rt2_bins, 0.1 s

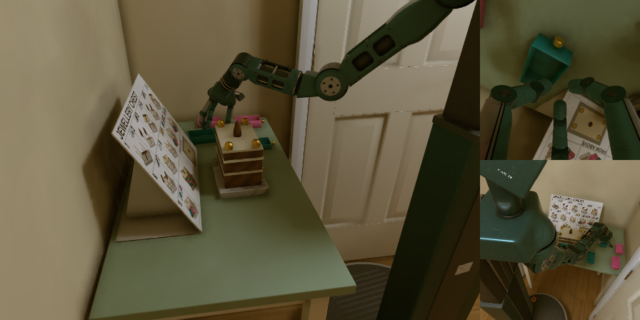R 453 496 865, 2 43 -90, -100 4 0, 25, tips 0 -21 152, 18 10 152, -18 10 152. Base. Camera -593 710 1331, 83 -25 -49, -30 -95 -1

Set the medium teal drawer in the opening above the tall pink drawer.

0 127 128 119 128 128 128 213 128 128 128 128 128 128 128 128 128 128 128 128
